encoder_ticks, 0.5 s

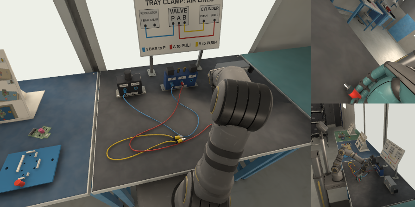R joints 24 18 -5 106 -21 87 148, 299 -216 13, 0 0 -100, -98 -18 0, 9, tips 13 26 104, 17 49 105, 3 47 105. Torso joints 436. Base. Head -12 49. Camera 16 142 555, 64 -14 -75, -21 -98 0
2323,2249,1993,3258,1808,3033,3730,9,13,26,104,17,49,105,3,47,105,436,0,0,2048,1912,2605

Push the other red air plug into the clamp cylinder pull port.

2298,2127,2015,3289,1724,3055,3573,0,14,39,101,18,43,103,3,41,103,436,0,0,2048,1912,2605
